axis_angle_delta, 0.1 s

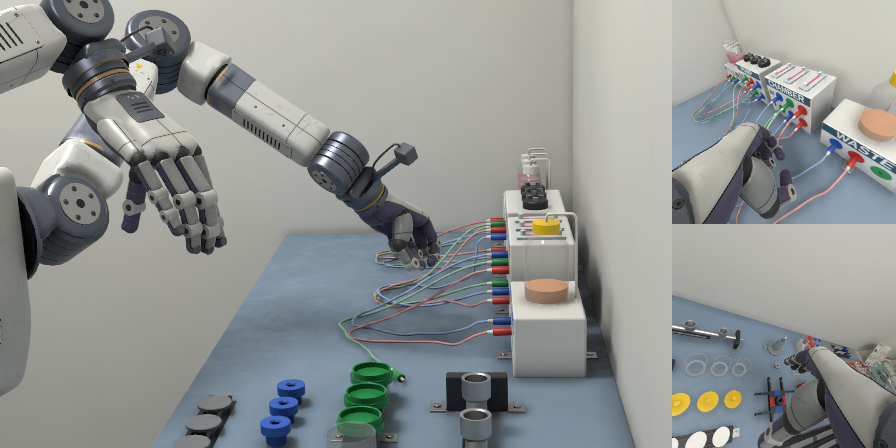R 444 76 345, 0 0 -100, 100 0 0, 96, tips 15 -12 123, 21 106 124, 4 106 125, -13 107 122, -28 104 102. L 309 708 112, 42 -3 -91, 11 -99 9, 6, tips 17 -32 106, 18 -62 107, 6 -43 74, -10 -40 66, -21 -39 60. Base. Camera 1240 -638 614, -61 75 -25, 78 62 -5

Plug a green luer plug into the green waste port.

right position: 0.0 0.0 0.0
left position: 0.3 -3.9 -0.1; rotation: 0.11 -0.04 -0.99 9.6; gripper: 0.6; thumb: 0.0 0.0 0.0; index: 0.0 0.1 0.0; middle: 0.0 0.0 -0.1; ring: 0.0 0.0 0.0; little: 0.0 0.0 0.0
base: 0.0 0.0 0.0
